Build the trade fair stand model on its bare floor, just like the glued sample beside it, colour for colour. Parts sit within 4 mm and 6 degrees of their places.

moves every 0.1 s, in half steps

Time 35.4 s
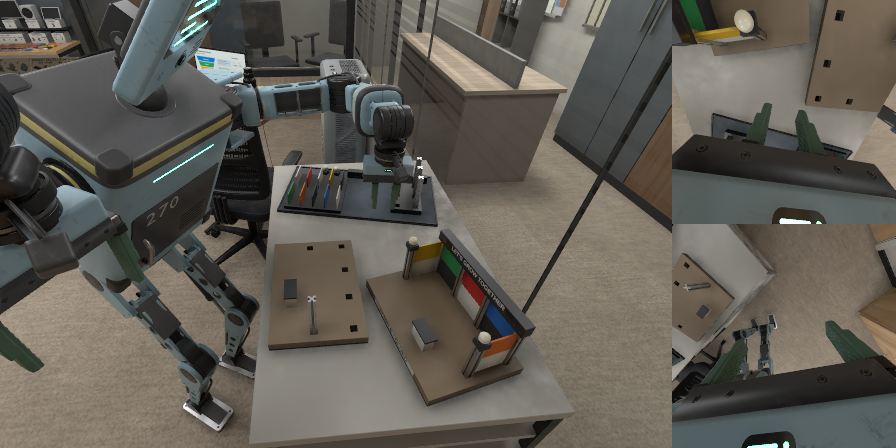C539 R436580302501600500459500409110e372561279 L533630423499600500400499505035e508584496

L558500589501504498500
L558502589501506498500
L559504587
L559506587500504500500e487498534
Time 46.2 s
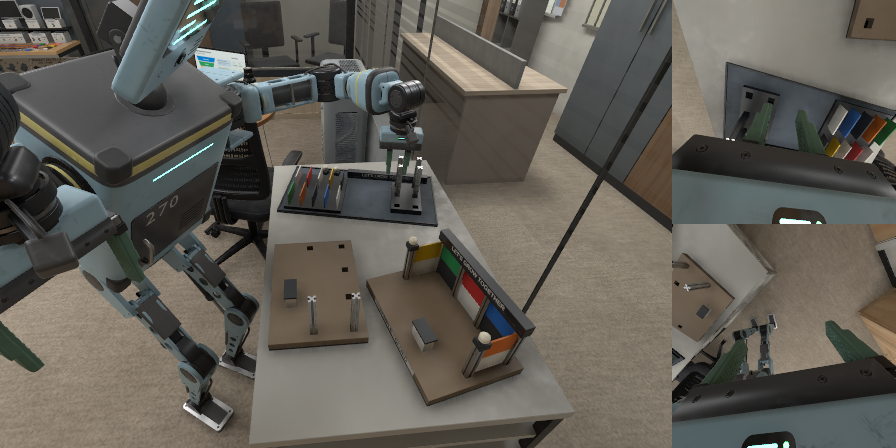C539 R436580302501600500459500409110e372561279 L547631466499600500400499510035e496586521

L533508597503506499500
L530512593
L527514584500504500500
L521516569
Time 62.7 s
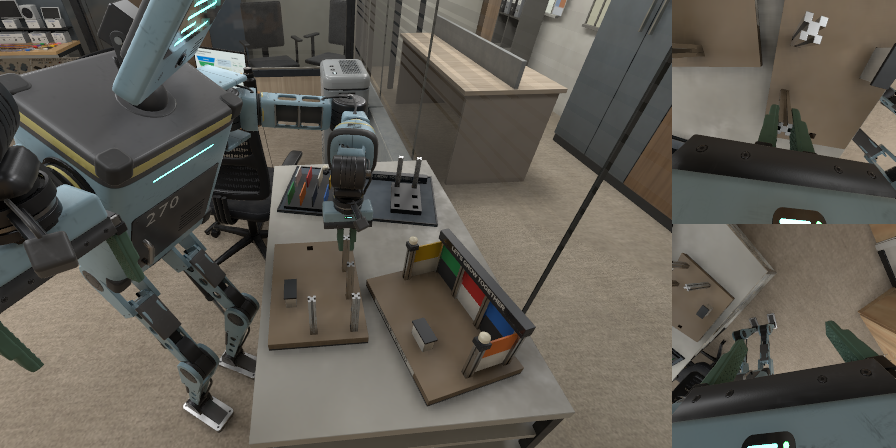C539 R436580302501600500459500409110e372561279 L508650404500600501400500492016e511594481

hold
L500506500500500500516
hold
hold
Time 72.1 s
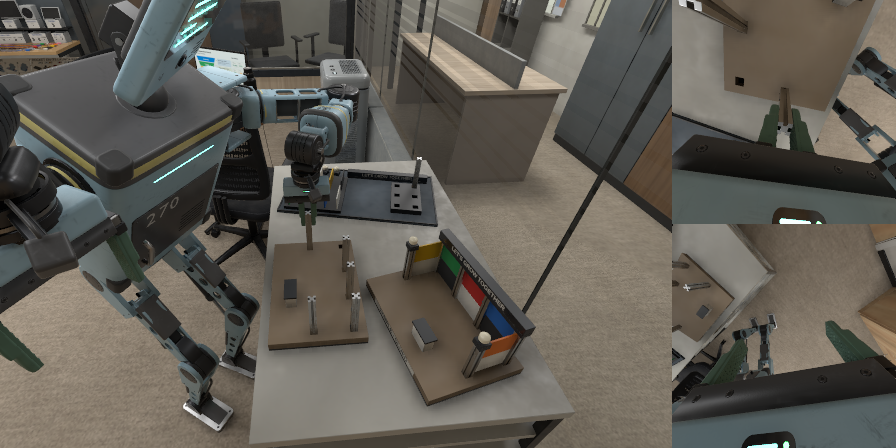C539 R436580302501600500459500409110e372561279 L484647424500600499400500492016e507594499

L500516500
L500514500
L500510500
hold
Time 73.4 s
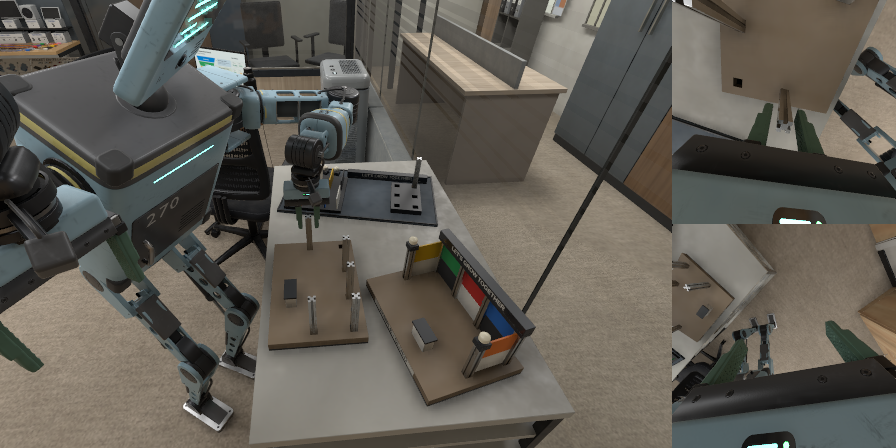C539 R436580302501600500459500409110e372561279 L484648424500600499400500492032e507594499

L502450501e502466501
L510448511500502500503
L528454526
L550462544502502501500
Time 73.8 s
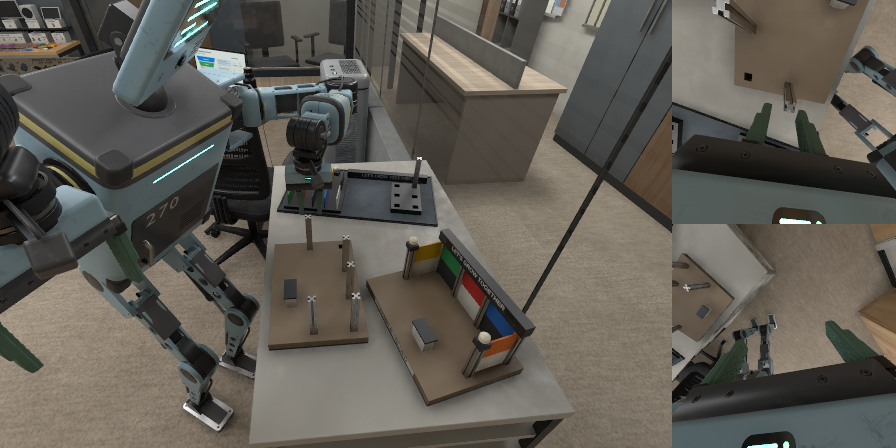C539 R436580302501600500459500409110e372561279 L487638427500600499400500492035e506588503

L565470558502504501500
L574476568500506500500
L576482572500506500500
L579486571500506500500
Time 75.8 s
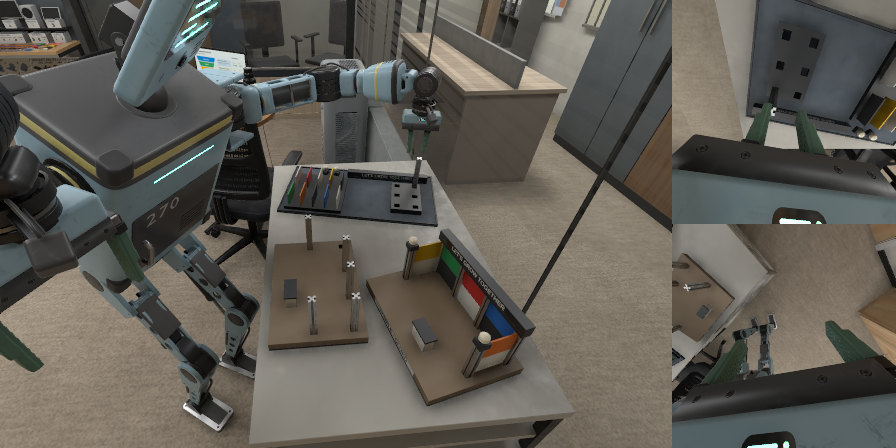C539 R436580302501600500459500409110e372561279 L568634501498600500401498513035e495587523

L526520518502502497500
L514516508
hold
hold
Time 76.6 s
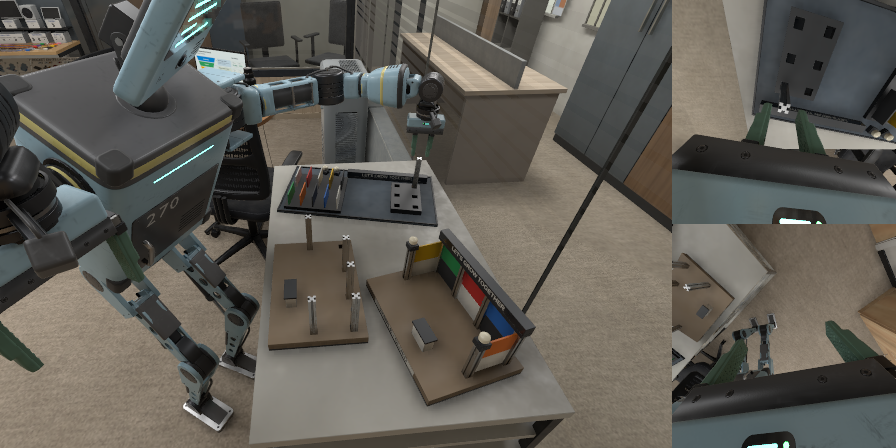C539 R436580302501600500459500409110e372561279 L572639503499600501401499514035e496588520

L500546500
L500552500
L500544500
L500530500
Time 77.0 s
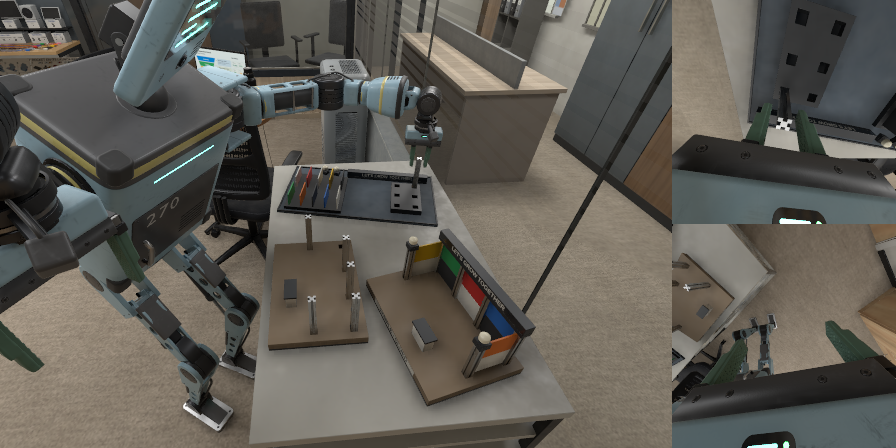C539 R436580302501600500459500409110e372561279 L572649504499600501401499514035e496592520

L500514500
hold
hold
L500500500500500500465
hold
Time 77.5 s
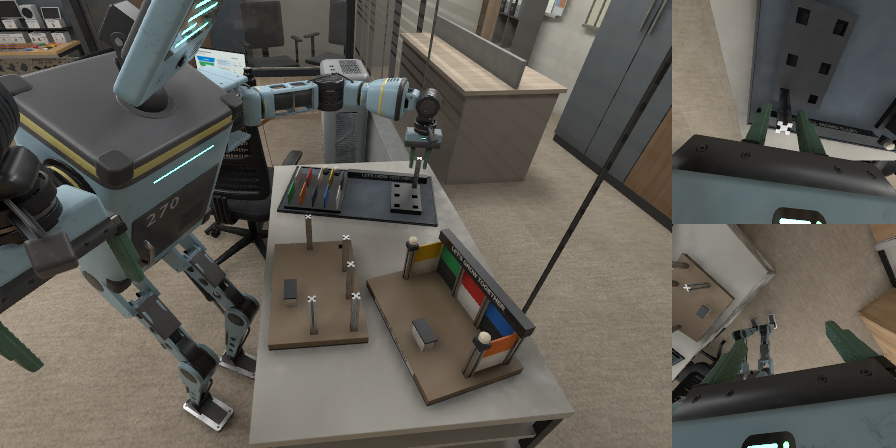C539 R436580302501600500459500409110e372561279 L572650504499600501401499514028e496592520

hold
hold
hold
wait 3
L500486500
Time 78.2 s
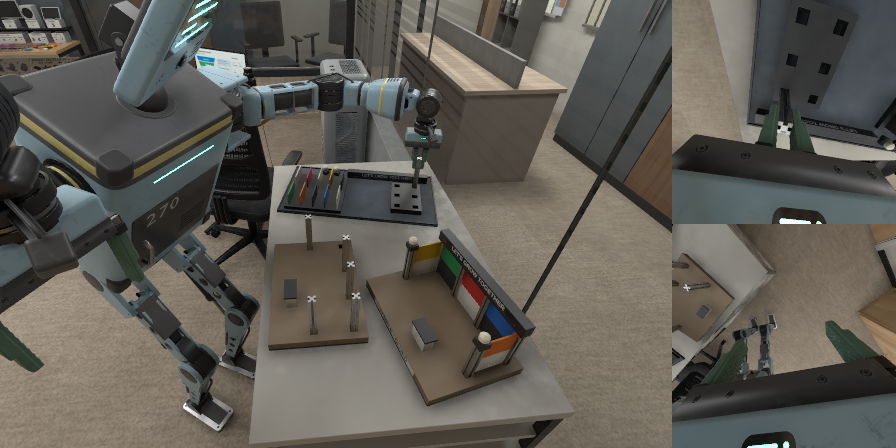C539 R436580302501600500459500409110e372561279 L572650504499600501401499514016e496592520

L498470499
L492460493
L485462482500498500500
L471468464499496502500e488484516
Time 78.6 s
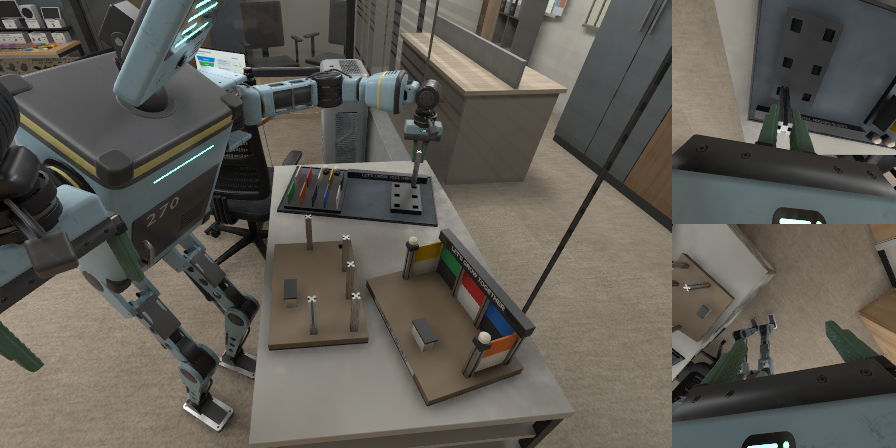C539 R436580302501600500459500409110e372561279 L570642501499600501401499513016e496590521

L454474444499496502500
L439480431500494500500
L431484421500494500500
L429488417499494502500
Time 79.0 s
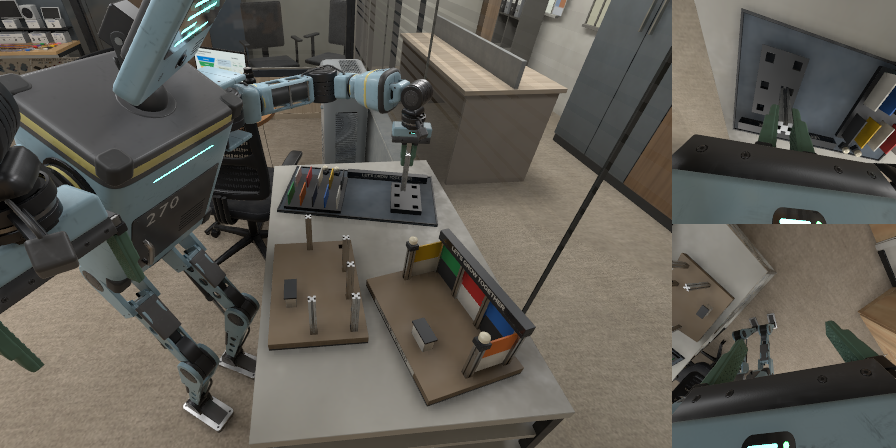C539 R436580302501600500459500409110e372561279 L556638485500600501400500509016e492588526

L430490415498492503500
L430494415499492502500
L430496415499494502500e506494494
L428498414497494501500
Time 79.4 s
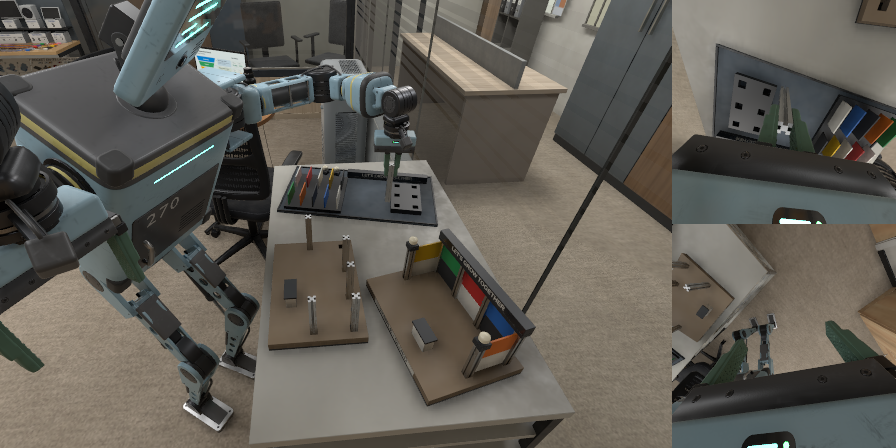C539 R436580302501600500459500409110e372561279 L541637468500600501400500504016e491588527

L428498414497492501500
L430500415499492502500
L431502416499494502500
L431504416499494502500
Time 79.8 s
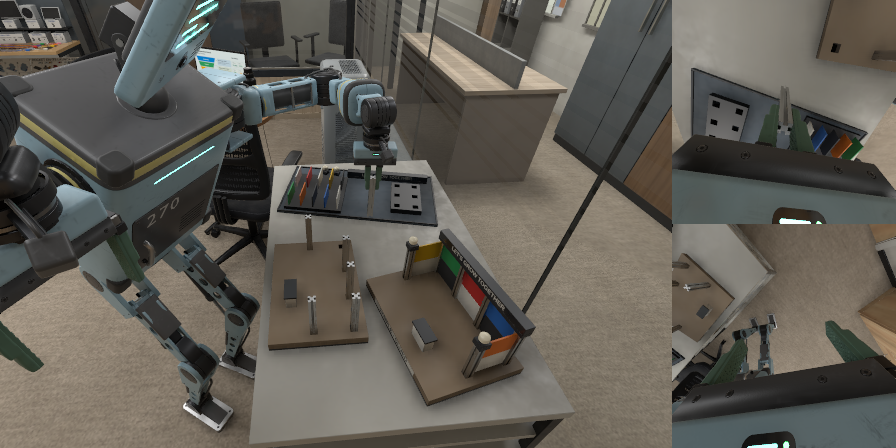C539 R436580302501600500459500409110e372562279 L526637449500600500400500499016e495589522

L431508416500492500500e530500455
L432510419500492500500e531498449
L436512424497494501500e528502449
L445518436499496502500
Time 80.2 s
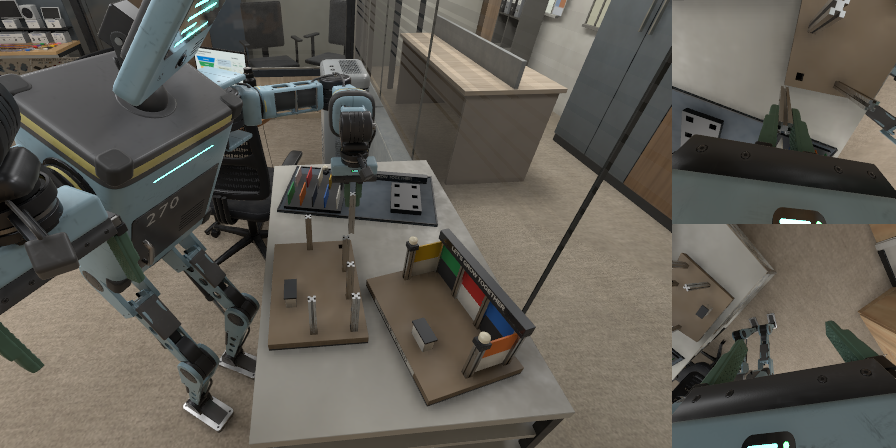C539 R436580302501600500459500409110e372561279 L512639433500600500400500494016e502589511

L458518449500496500500
L473520467
L484518481
L494510491
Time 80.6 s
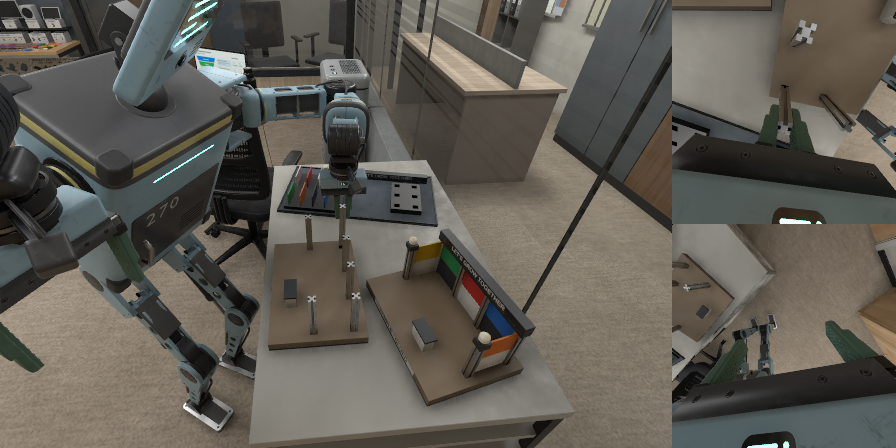C539 R436580302501600500459500409110e372561279 L506643426500600500400500492016e505591504

hold
hold
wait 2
L501506503
L501512503
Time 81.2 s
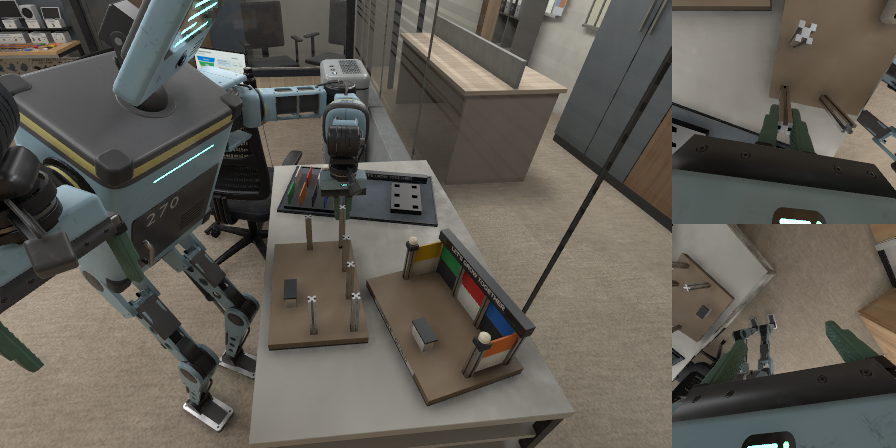C539 R436580302501600500459500409110e372561279 L507644426500600500400500492016e505592504

L501514503
L500510500
L500508500500498500500
L500510500
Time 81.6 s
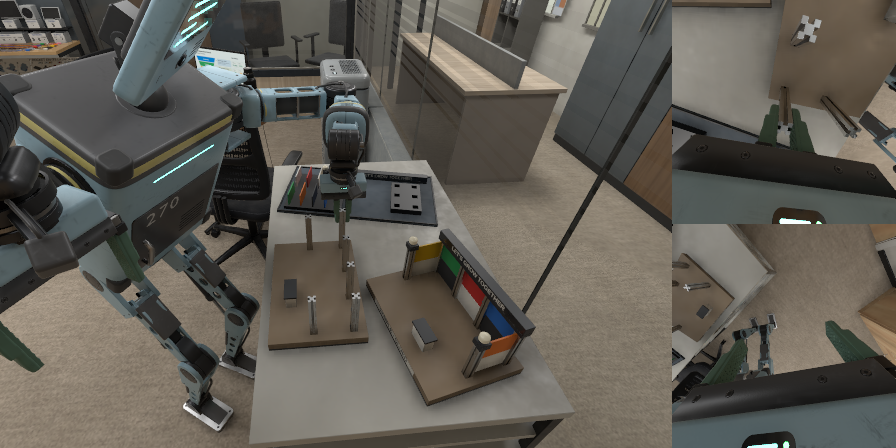C539 R436580302501600500459500409110e372561279 L507646426500600500400500492016e505593504

L500514500
L500516500
L500516500
L500516500
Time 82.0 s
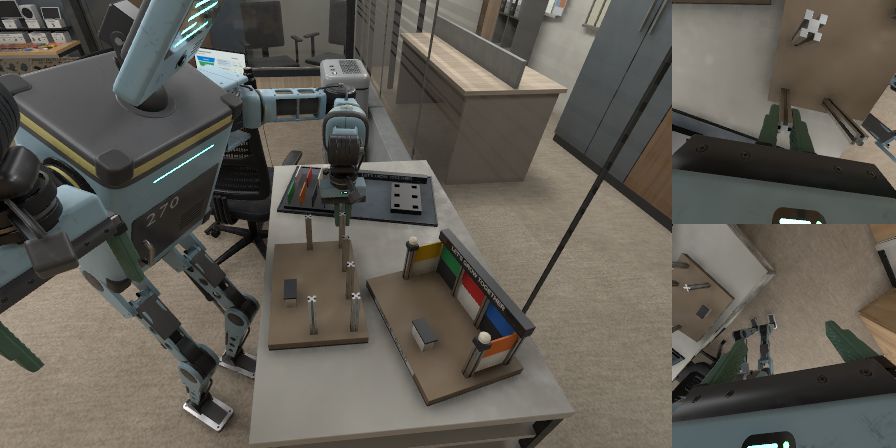C539 R436580302501600500459500409110e372561279 L507649427500600500400500491016e505594505

L500510500
hold
hold
L500506500499500502516
hold
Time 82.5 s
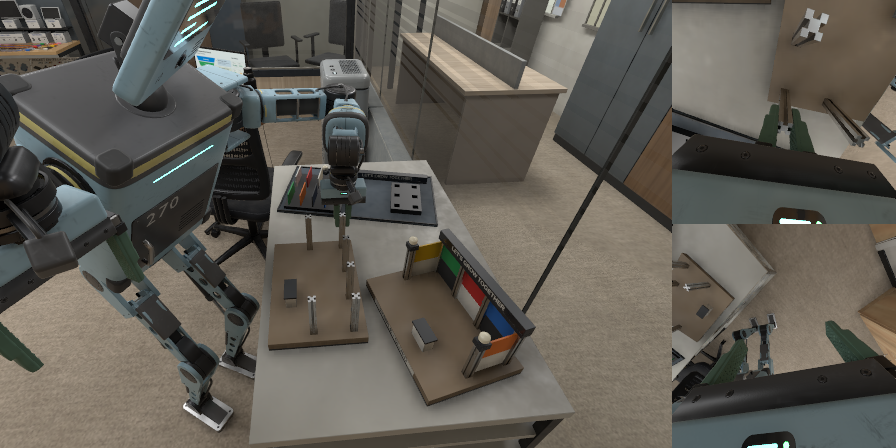C539 R436580302501600500459500409110e372561279 L507650427500600500400500491017e505595504

L500506500500500500500
hold
L498496499
L500486500
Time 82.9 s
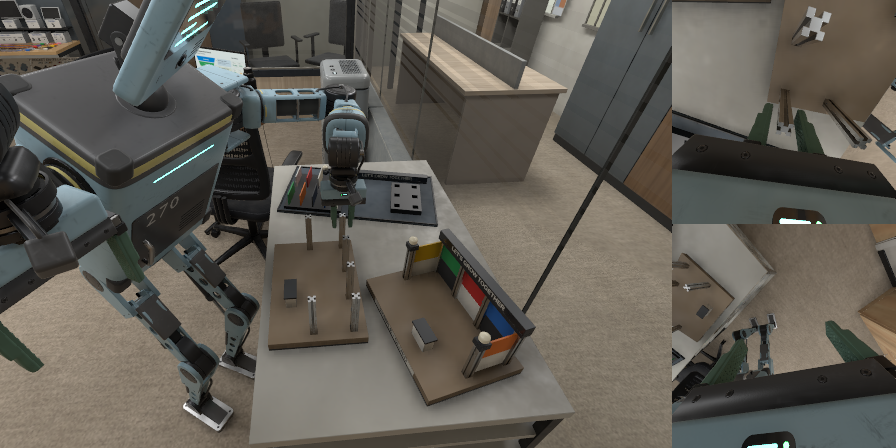C539 R436580302501600500459500409110e372561279 L507651427500600500400500491032e505595504

L500474500
L500458500
L500450500e502472501
L500450500
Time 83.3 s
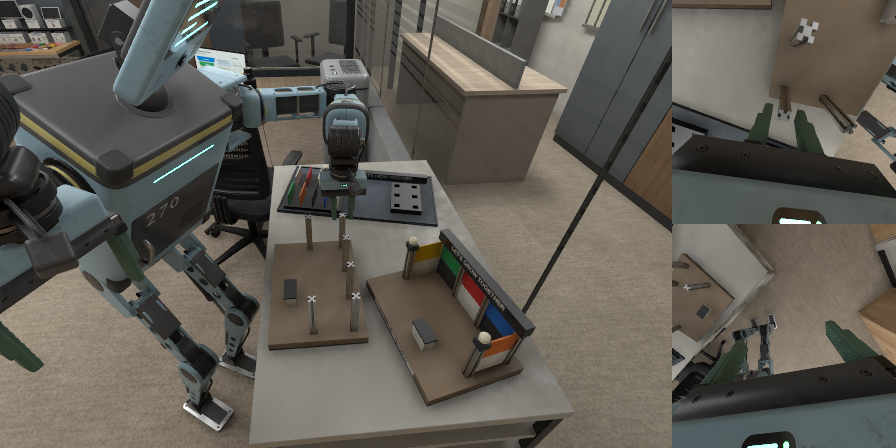C539 R436580302501600500459500409110e372561279 L507642426500600499400500491032e505591504

L500460500
L500478500
hold
hold
hold
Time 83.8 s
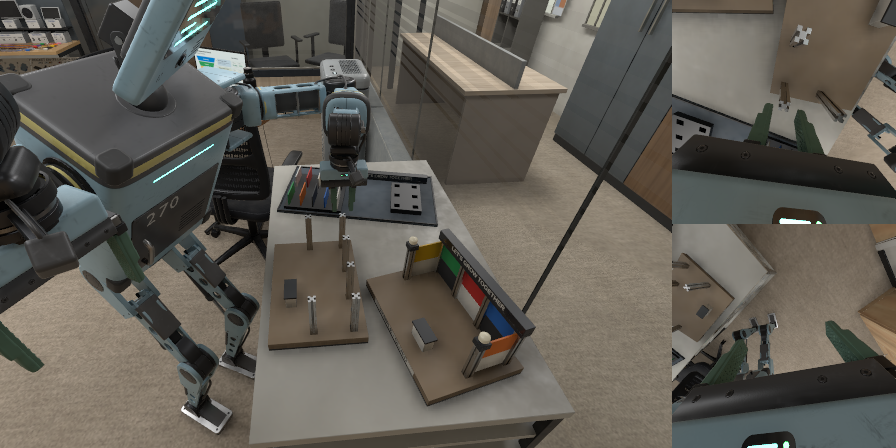C539 R436580302501600500459500409110e372561279 L507637427500600500400500491032e505589504

B500497504
B499491510
B497485518
B496479524
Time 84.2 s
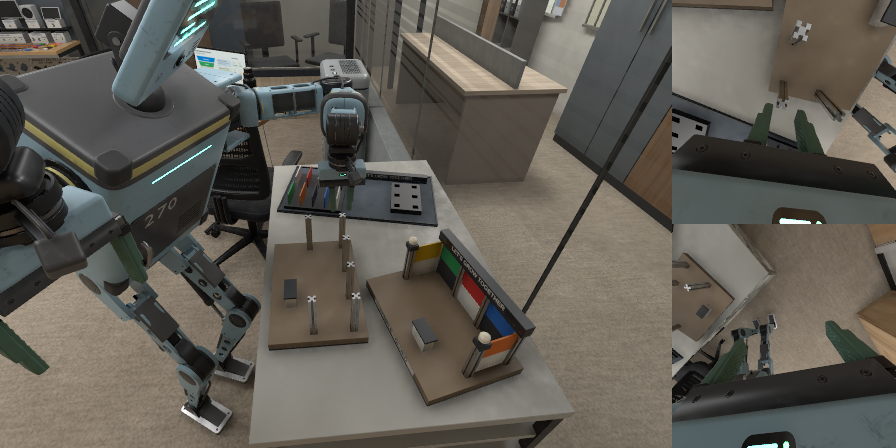C539 R438580301501600500461500408110e374561276 L505637427499600500401499488032e501589505

B496474530
B496470534
B495467538
B495465540
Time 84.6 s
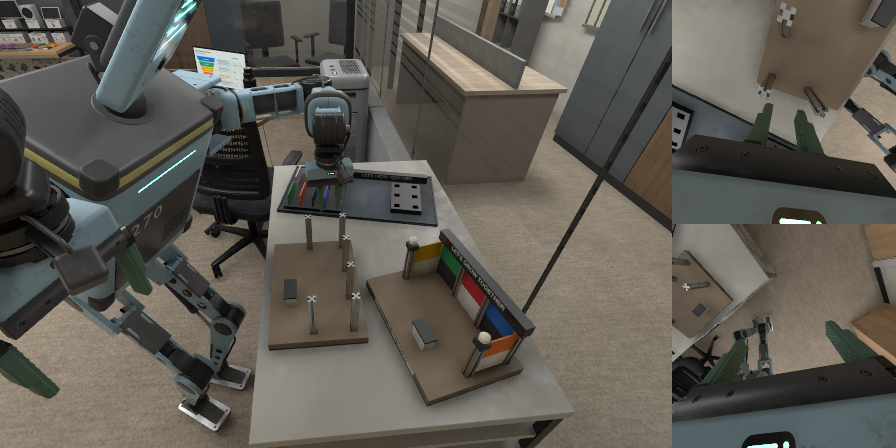C539 R443580296501600500471500404110e382561264 L497637428500600500402500479032e485589505

B495464541
B495465541
B495466539
B496469536
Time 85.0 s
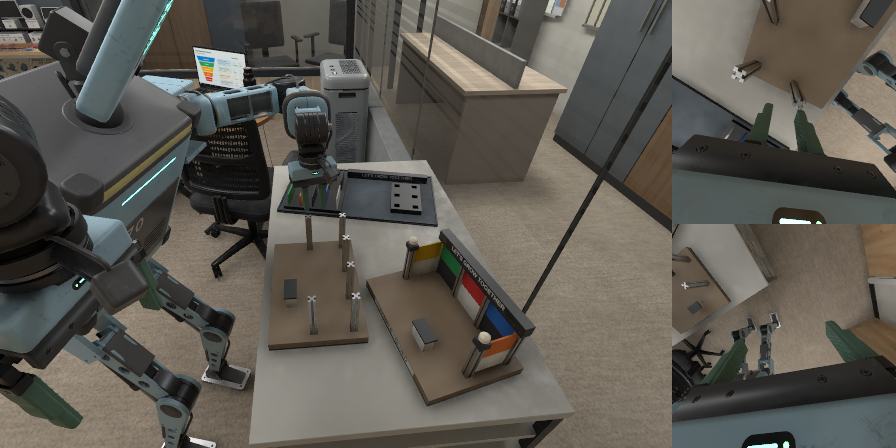C539 R449580291501600500481500402110e393561252 L488637428500600500405500468032e466589503

L500500500 B496473531
B497478526
B498484520
B498490513
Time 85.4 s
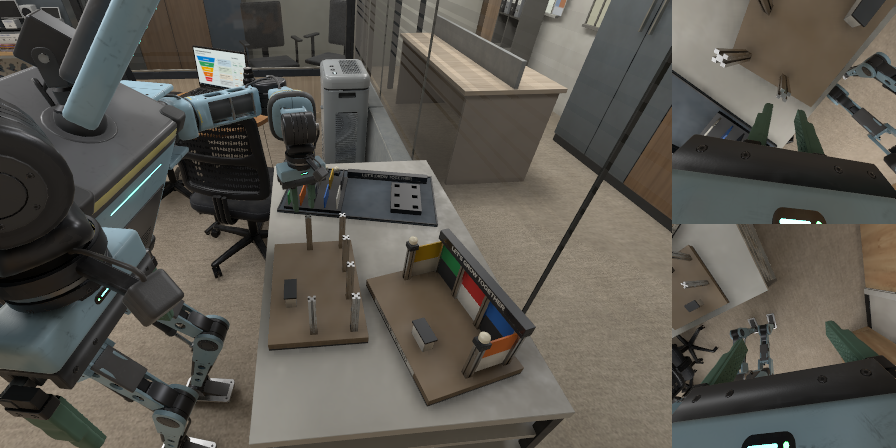C539 R455580287501600500491501400110e402561244 L481637428500600500409500459032e454589501

B499495505
hold
hold
hold
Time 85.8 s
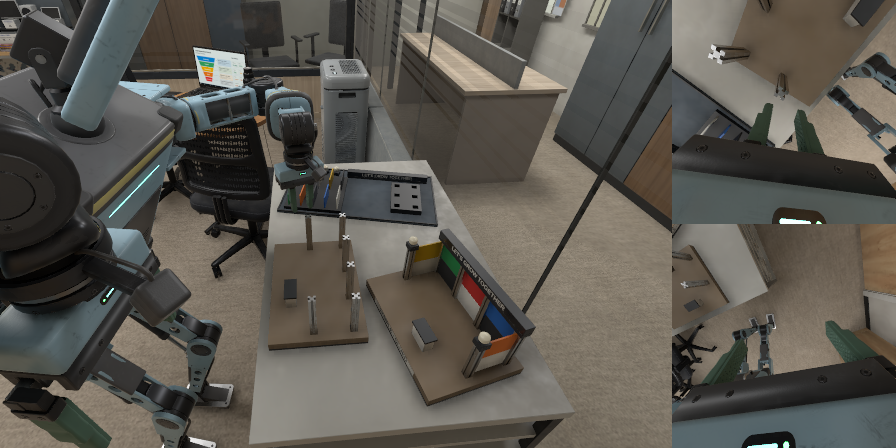C539 R455580287501600500492500400110e403561244 L480637428500600500409500459032e453589500

hold
hold
L504490509500502500500
L510482522500506500490
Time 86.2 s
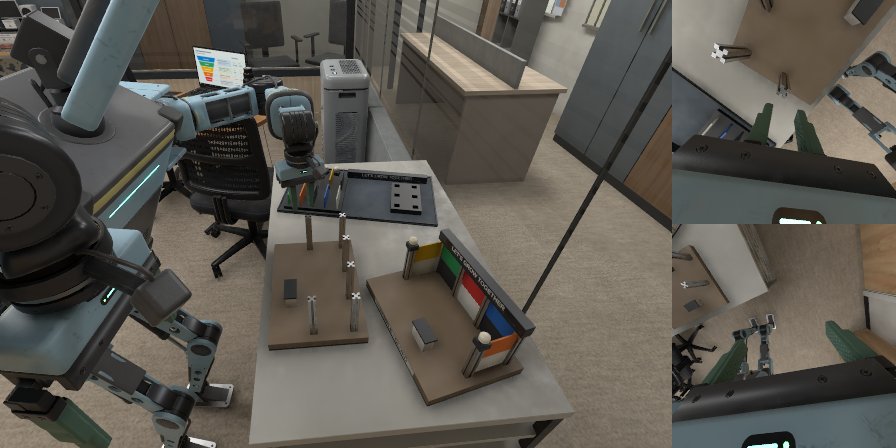C539 R455580287501600500492500400110e403561244 L481636429500600500409500460031e453588501

L519488546500514500500
L529500569500520500500
L535510584500524500500
L539518591500528500500
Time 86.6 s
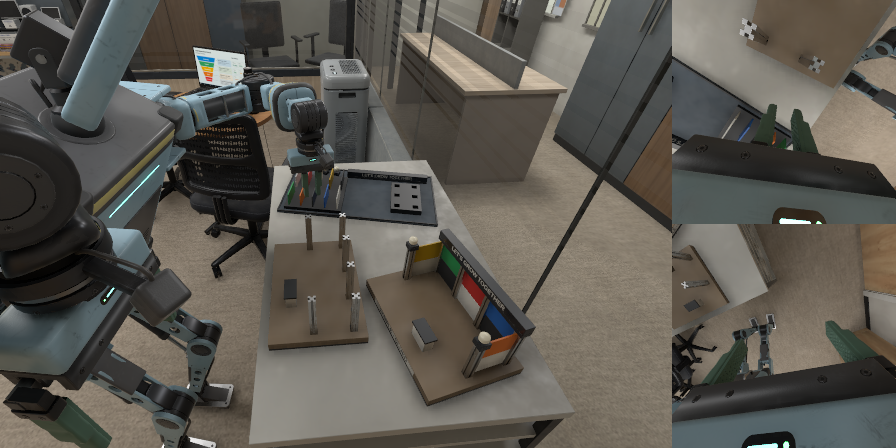C539 R455580287501600500492500400110e403561244 L487636444499600500403499474022e446589508

L542526593503528499500
L542532593503528499500e466502526
L540536592501528498500
L539538591501528498500
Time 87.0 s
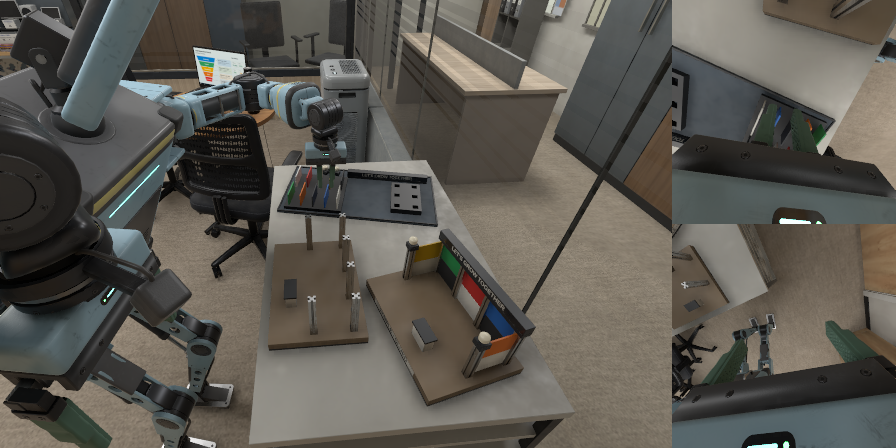C539 R455580287501600500492500400110e403561244 L496643464499600500400499495022e438590514

L536542587501526498500
L534544579500524500500
L529542564503520499500
L522540548503514499500
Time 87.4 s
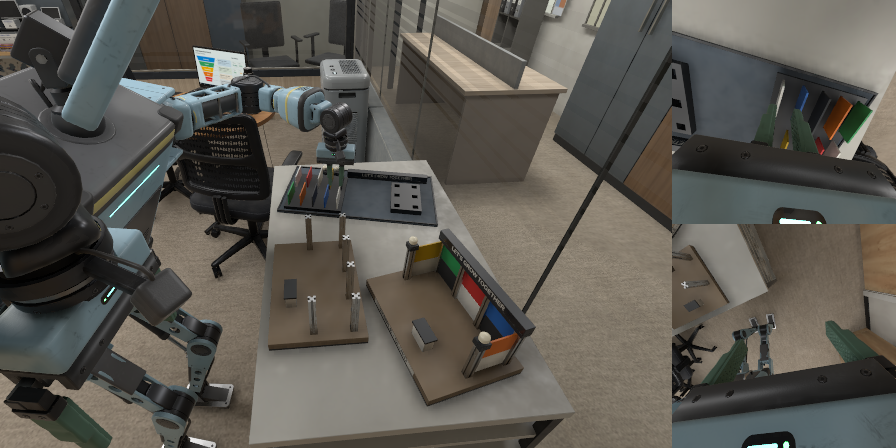C539 R455580287501600500492500400110e403561244 L503653480499600501401499512022e435593516

L513532529501508498500
L505524515501504498500
L501512505
L502504501500500500500
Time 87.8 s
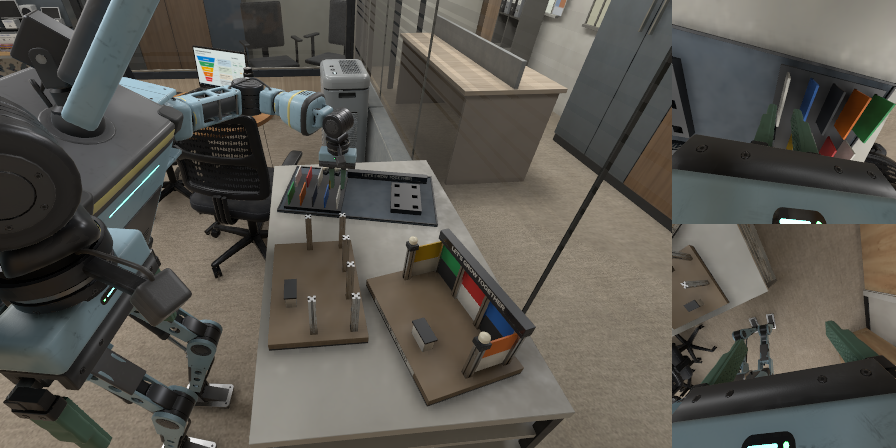C539 R455580287501600500492500400110e403561244 L504657483500600502401499514022e434594516

hold
hold
L499508497497500501500
L502518497
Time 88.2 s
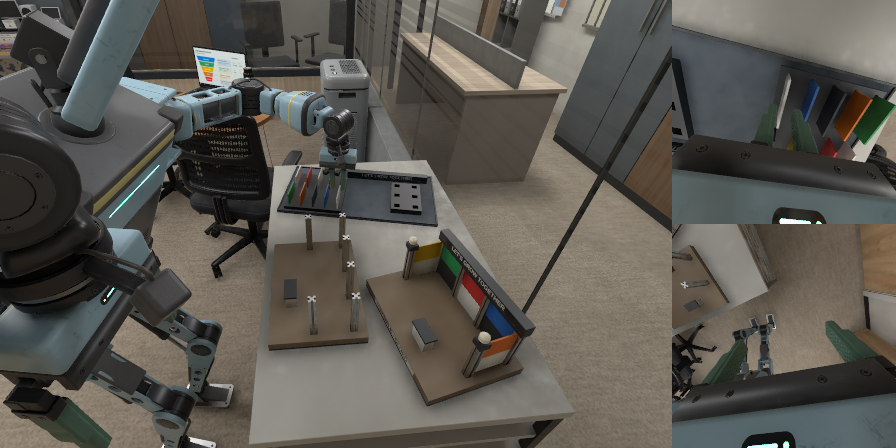C539 R455580287501600500492500400110e403561244 L504658483499600501401499514022e434594516

L502526497
L501530498
L500526500
L500516500
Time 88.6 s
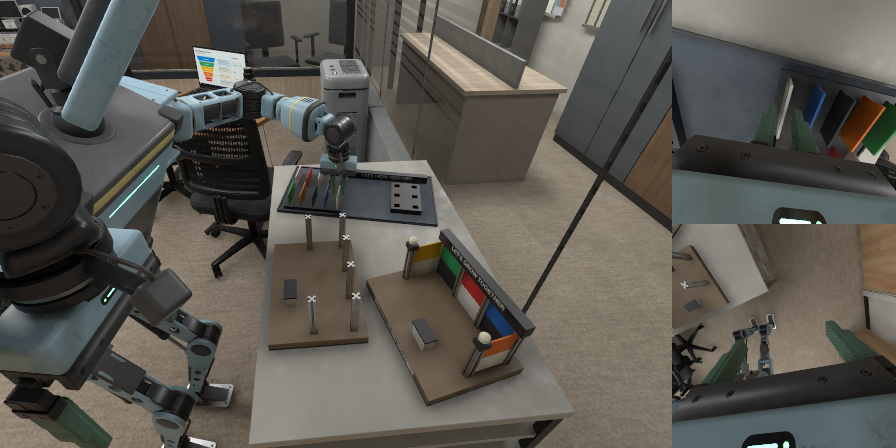C539 R455580287501600500492500400110e403561244 L504663483499600500401499514022e435596515

L500508500
hold
hold
L500500500500500500478
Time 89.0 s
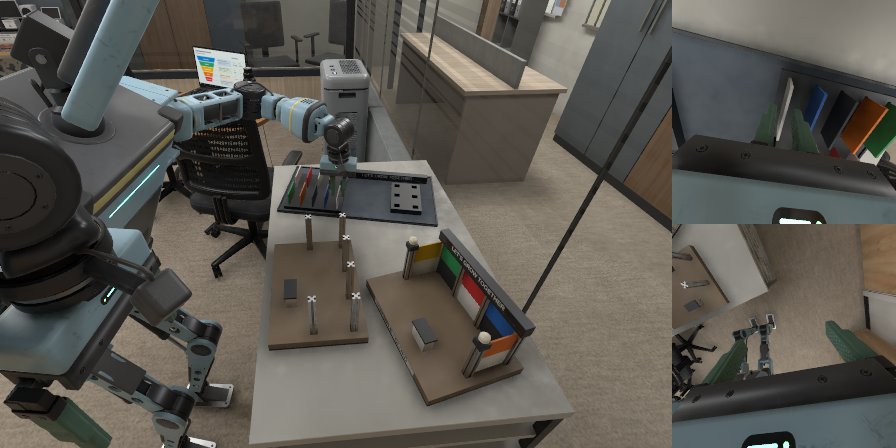C539 R455580287501600500492500400110e403561244 L504664483499600500401499514021e435597515

hold
hold
hold
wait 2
L500484500e502488501
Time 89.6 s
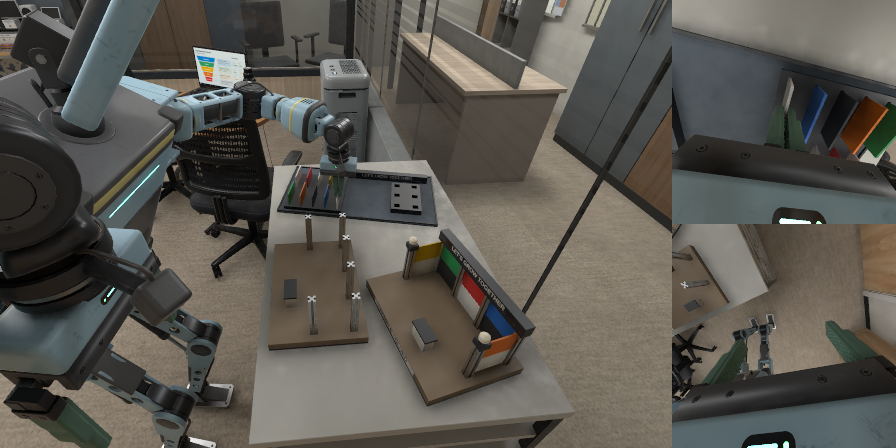C539 R455580287501600500492500400110e403561244 L504664483499600500401499514003e435597515

L499466497
L500444488500504500500
L499432478500508500500
L498426457500514500500
